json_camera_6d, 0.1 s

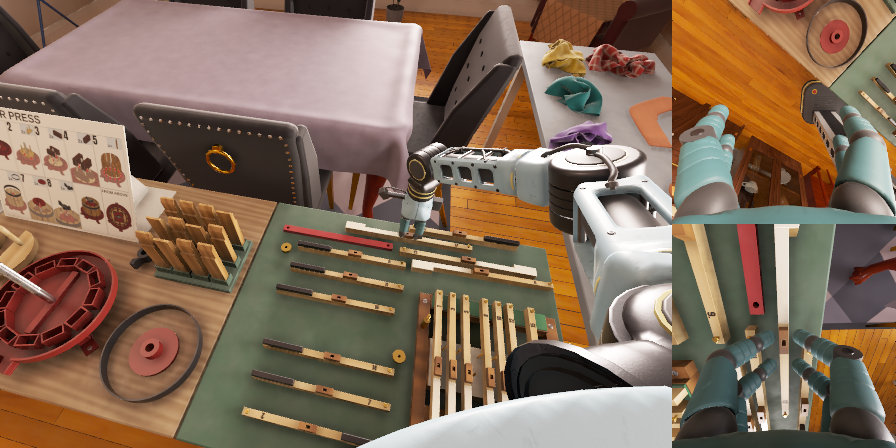R 188 12 843, 0 61 79, 23 -77 59, 17, tips 18 -16 131, 19 17 131, -19 17 131, -19 -16 131. L -489 204 293, 0 61 79, 91 -33 25, 112, tips 19 66 131, 19 -66 131, -19 -66 131, -19 66 131. Base. Camera 729, 0 -61 -79
{"right": {"position": [0.188, 0.012, 0.843], "rotation": [-0.974, -0.180, 0.137, 0.226, -0.772, 0.594], "gripper": 0.017, "thumb": [0.018, -0.016, 0.131], "index": [0.019, 0.017, 0.131], "middle": [-0.019, 0.017, 0.131], "ring": [-0.019, -0.016, 0.131]}, "left": {"position": [-0.489, 0.204, 0.293], "rotation": [-0.412, -0.721, 0.558, 0.911, -0.325, 0.253], "gripper": 0.112, "thumb": [0.019, 0.066, 0.131], "index": [0.019, -0.066, 0.131], "middle": [-0.019, -0.066, 0.131], "ring": [-0.019, 0.066, 0.131]}, "base": [0.000, 0.000, 0.000]}

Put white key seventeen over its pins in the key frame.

{"right": {"position": [0.186, 0.021, 0.855], "rotation": [-0.975, -0.175, 0.134, 0.220, -0.773, 0.595], "gripper": 0.016, "thumb": [0.018, -0.014, 0.131], "index": [0.019, 0.014, 0.131], "middle": [-0.019, 0.014, 0.131], "ring": [-0.019, -0.014, 0.131]}, "left": {"position": [-0.489, 0.204, 0.294], "rotation": [-0.412, -0.720, 0.558, 0.911, -0.325, 0.253], "gripper": 0.112, "thumb": [0.019, 0.066, 0.131], "index": [0.019, -0.066, 0.131], "middle": [-0.019, -0.066, 0.131], "ring": [-0.019, 0.066, 0.131]}, "base": [0.000, 0.000, 0.000]}
